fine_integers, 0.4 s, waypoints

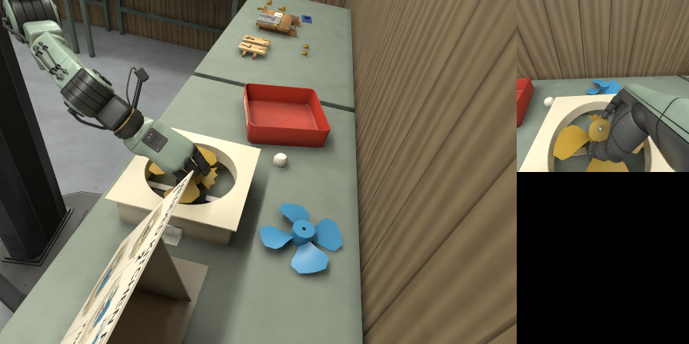R 493 -212 109, 29 46 -84, 85 -53 0, 34, tips 20 20 148, 20 93 150, 8 53 89, -13 49 79. Camera 596 -814 657, 6 74 -67, 99 5 15
49298,-21187,10944,-24276,-13520,-7131,3407,1964,1961,14848,1990,9293,14962,817,5263,8893,-1336,4859,7897

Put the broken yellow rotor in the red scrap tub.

49297,-21204,10131,-24325,-13517,-7084,2358,1966,2834,14846,1997,8522,14963,817,5263,8993,-1336,4858,8031
